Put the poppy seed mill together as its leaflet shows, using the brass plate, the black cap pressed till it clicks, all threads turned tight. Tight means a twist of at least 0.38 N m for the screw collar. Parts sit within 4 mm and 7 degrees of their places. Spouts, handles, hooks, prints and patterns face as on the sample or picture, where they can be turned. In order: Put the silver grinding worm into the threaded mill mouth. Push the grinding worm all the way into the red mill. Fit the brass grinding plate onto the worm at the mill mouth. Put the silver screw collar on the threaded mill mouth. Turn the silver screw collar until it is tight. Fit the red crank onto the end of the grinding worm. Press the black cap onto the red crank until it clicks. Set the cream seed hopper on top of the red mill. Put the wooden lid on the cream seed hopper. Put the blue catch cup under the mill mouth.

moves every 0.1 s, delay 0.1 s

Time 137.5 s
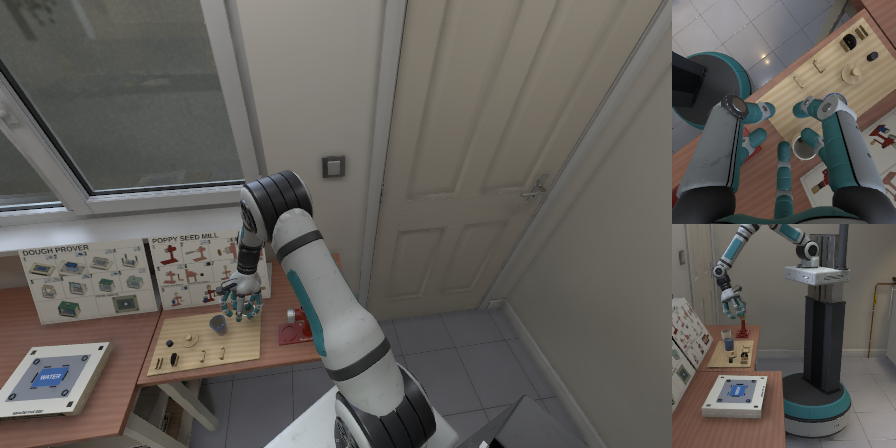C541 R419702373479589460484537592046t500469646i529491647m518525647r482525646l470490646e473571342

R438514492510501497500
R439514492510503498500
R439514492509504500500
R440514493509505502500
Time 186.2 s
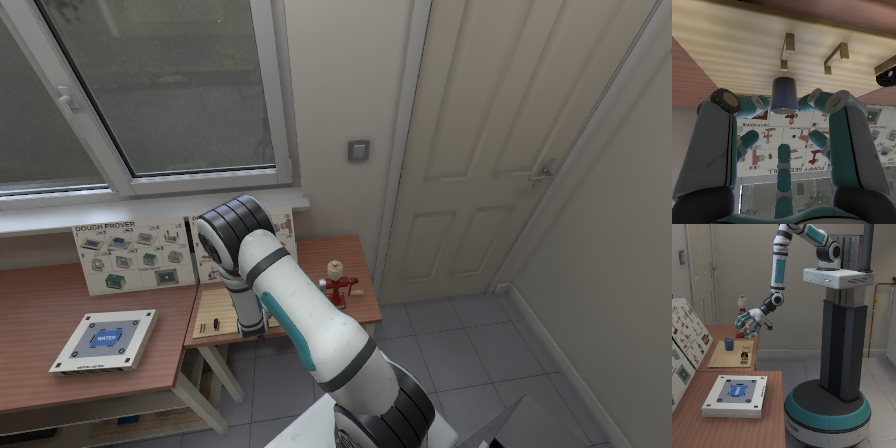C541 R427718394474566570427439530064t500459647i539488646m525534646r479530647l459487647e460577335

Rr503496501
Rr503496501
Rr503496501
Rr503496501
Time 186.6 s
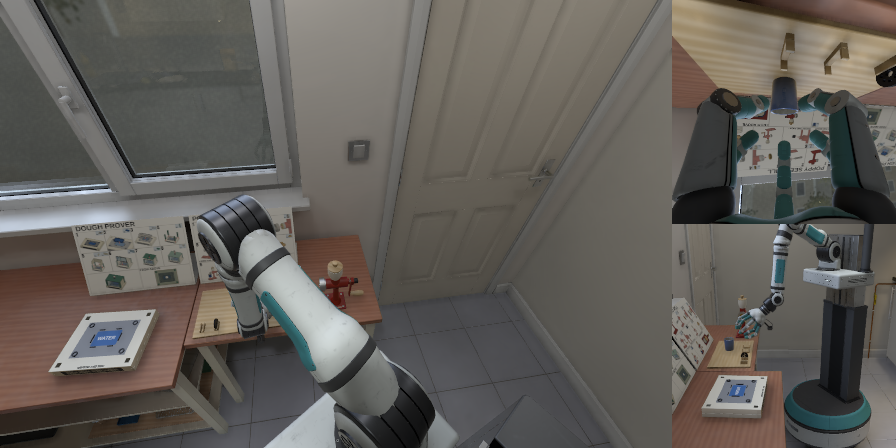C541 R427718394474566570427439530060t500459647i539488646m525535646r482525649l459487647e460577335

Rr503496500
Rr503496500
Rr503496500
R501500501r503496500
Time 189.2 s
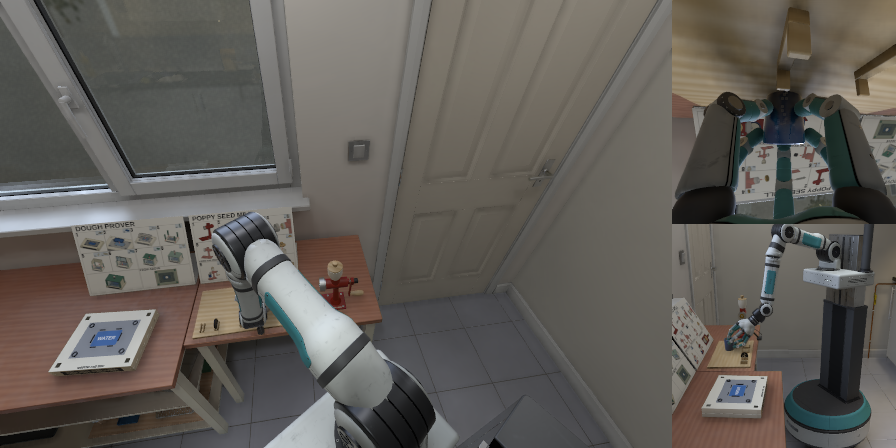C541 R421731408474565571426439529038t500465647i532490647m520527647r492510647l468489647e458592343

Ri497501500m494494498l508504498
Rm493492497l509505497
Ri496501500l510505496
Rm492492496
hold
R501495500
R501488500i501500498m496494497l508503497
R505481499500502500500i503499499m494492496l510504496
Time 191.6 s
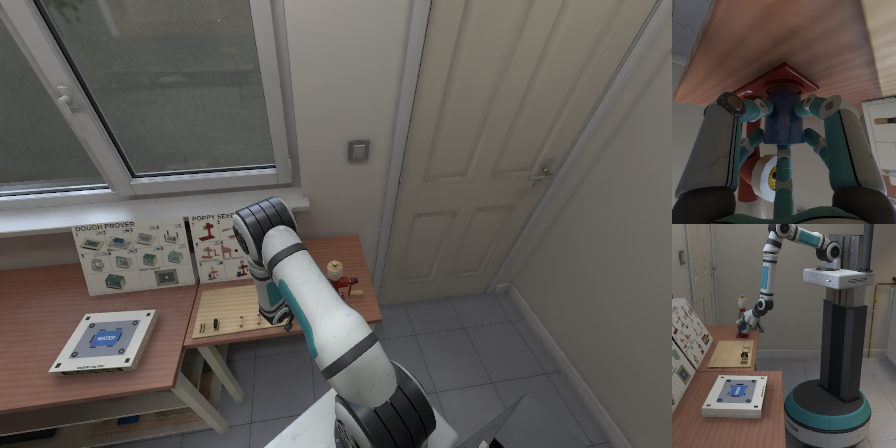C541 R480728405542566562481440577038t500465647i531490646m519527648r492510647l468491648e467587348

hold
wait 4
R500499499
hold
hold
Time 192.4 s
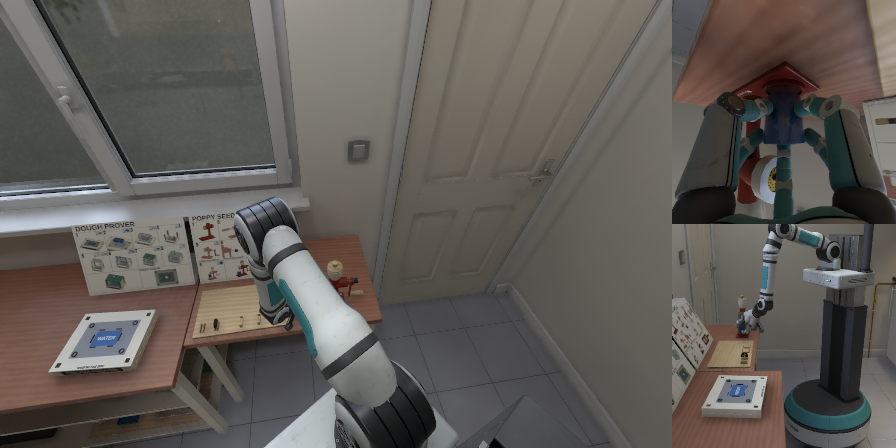C541 R480728406542566562481439577038t500465647i531490646m519527648r492510647l468491648e467587348

hold
R501500500
R501503499500500501500
R501505499
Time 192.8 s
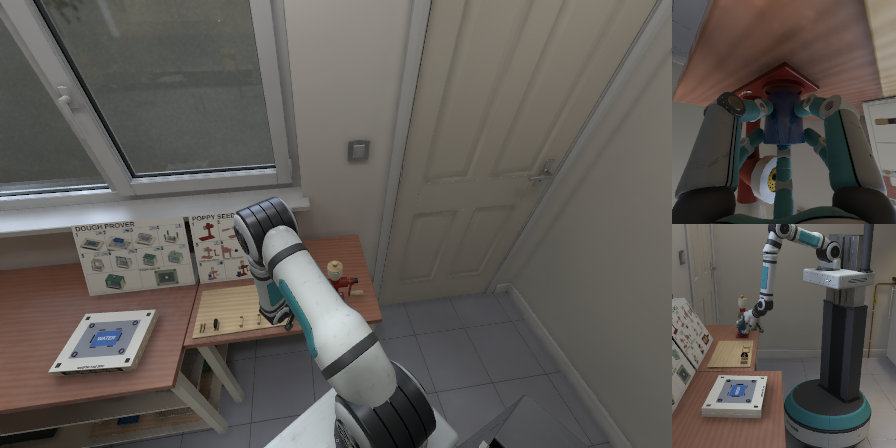C541 R480728406542566562481439577038t500465647i531490646m519527648r492510647l468491648e467588348

R501505499500500501500
R501505500
R501504500
R501502500
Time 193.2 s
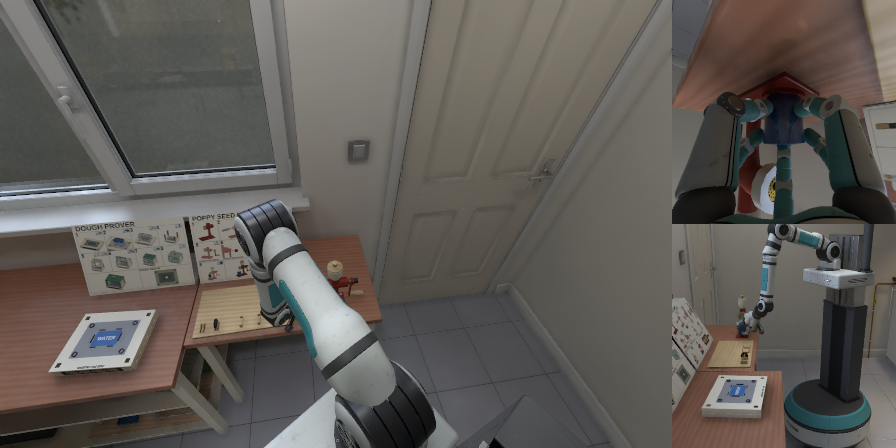C541 R480731406541566562481439577038t500465647i531490646m519527648r492510647l468491648e467590349

R501500499
hold
hold
Rt500496500i505498500m504505500l494498500
hold
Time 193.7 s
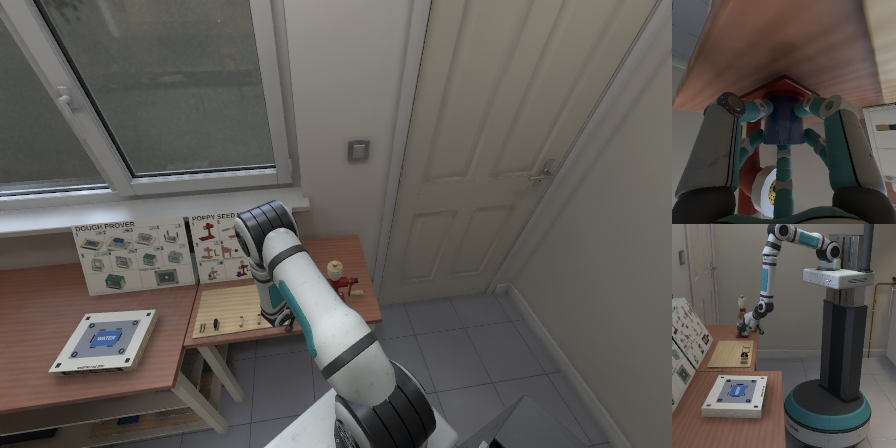C541 R480732405541566562481439577038t500465647i531490646m519528648r492510647l468491648e467590349

Rm503504499l495498499
Rm504505500l494498500
Rm502502500l497498500
Rm502501500l499499500
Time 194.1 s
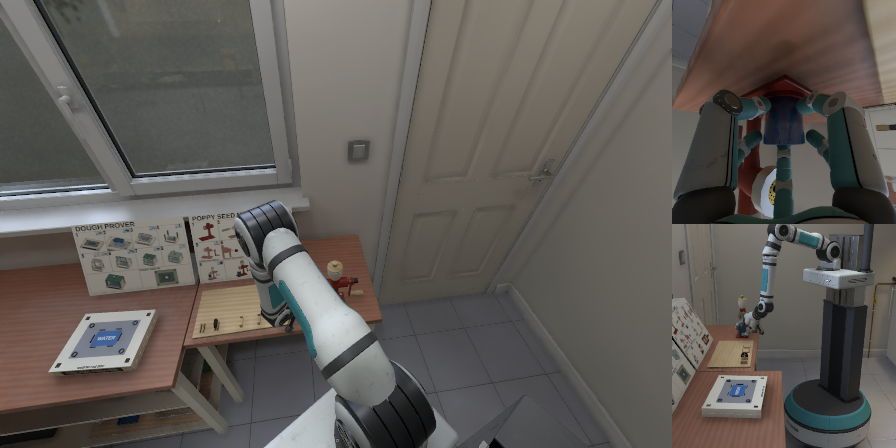C541 R480732405541566562481439577045t500461647i536488646m523533647r492510647l461489647e467590349

hold
Rl501499499
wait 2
R498494495
R494489490
R491484485
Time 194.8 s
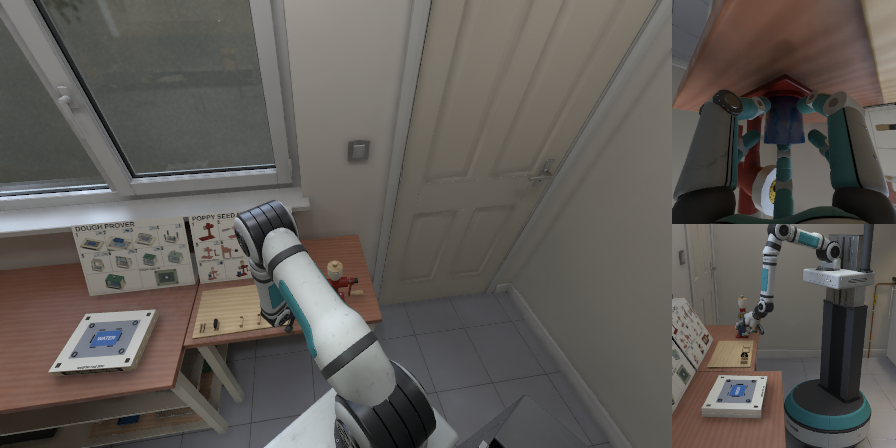C541 R479731404541566562481439577045t500461647i536488646m524533647r492510647l462487647e466589348

R490481482
R488478481
R487476480
R487471478
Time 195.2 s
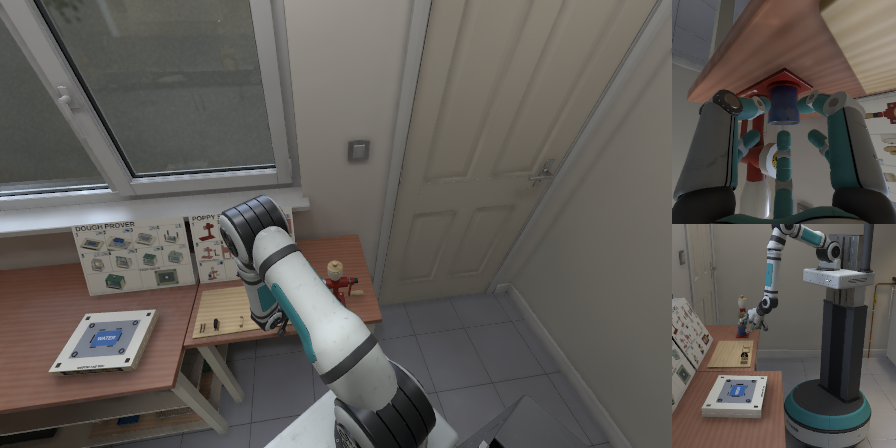C541 R474723398541566562481439577045t500461647i536488646m524533647r492510647l462487647e463582342

R486467477
R487467479
R489472482
R492479487
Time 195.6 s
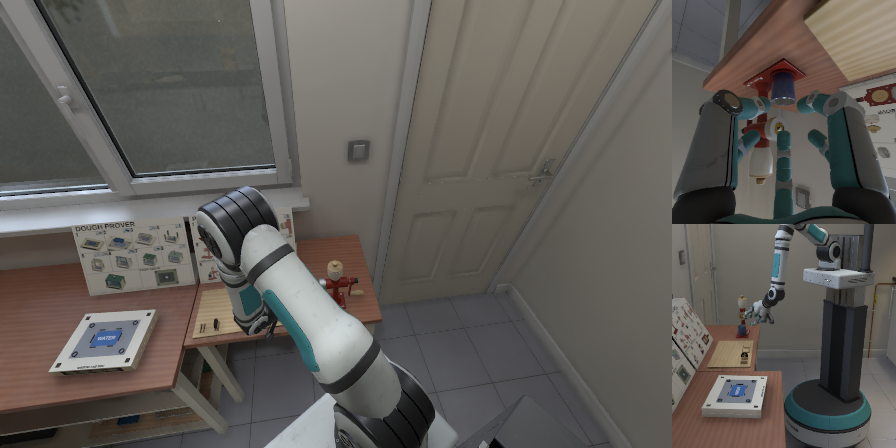C541 R468710388541566562481439577045t500461647i536488646m524533647r492510647l462487647e462570332

R495486491
R499492496
hold
hold
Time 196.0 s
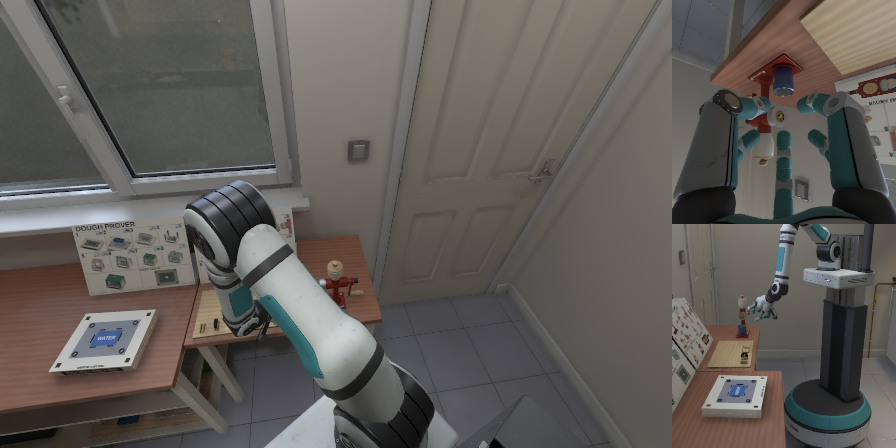C541 R465703384541566562481439577045t500461647i536488646m524533647r492510647l462487647e463564326

hold
hold
hold
hold
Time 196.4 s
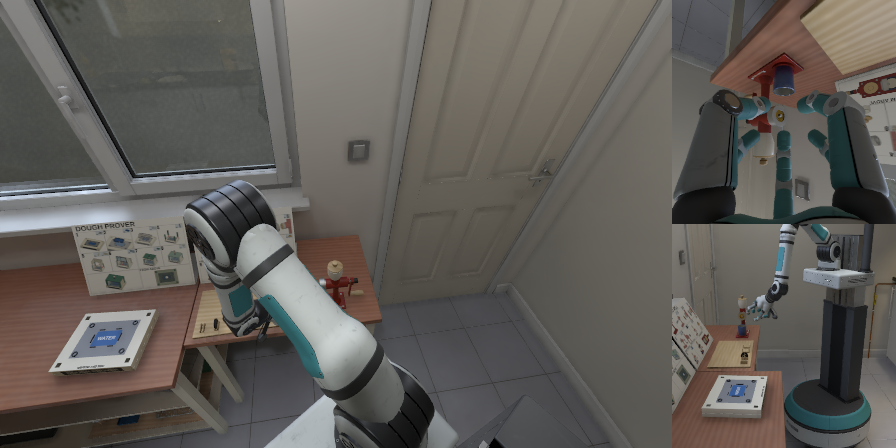C541 R465703384541566562481439577045t500461647i536488646m524533647r492510647l462487647e463564326

hold
hold
hold
hold
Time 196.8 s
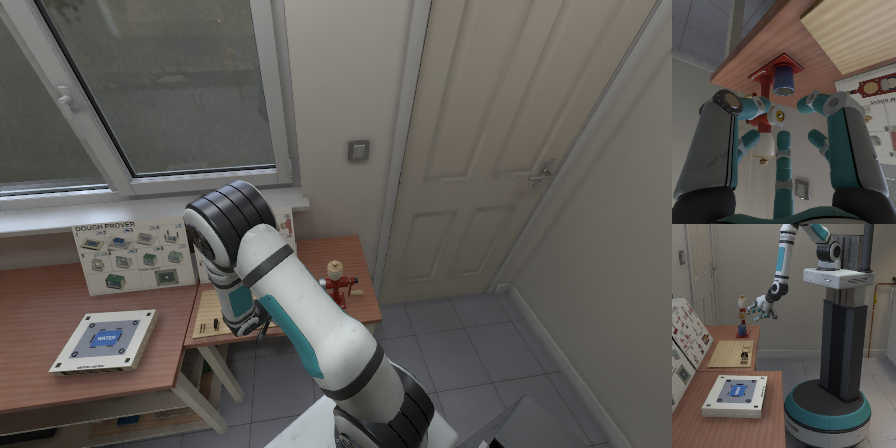C541 R465703384541566562481439577045t500461647i536488646m524533647r492510647l462487647e463564326

done
